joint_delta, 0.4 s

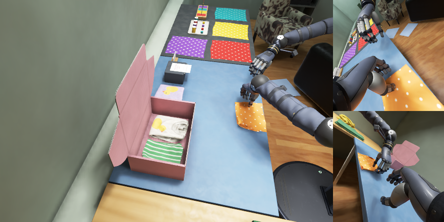R joints 51 83 -74 94 160 -40 -95, 499 -355 877, 27 38 -88, 51 72 47, 50, tips 15 14 124, 21 79 125, 4 79 125, -12 80 122, -27 82 109. L joints 74 -7 -86 51 97 -56 -43, 542 -187 831, 0 2 -100, 4 100 2, 37, tips 15 -21 124, 21 -73 125, 4 -73 125, -13 -74 122, -28 -75 109. Torso joints 652. Base. Camera 812 648 1588, 14 -66 -73, -98 -19 -1

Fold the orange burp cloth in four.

R500500500500500500500501t500501500i500500500m500500500r500500500l500501500 L486494500486496507487501t500500500i500500500m500501500r500500500l500500500 B500500500
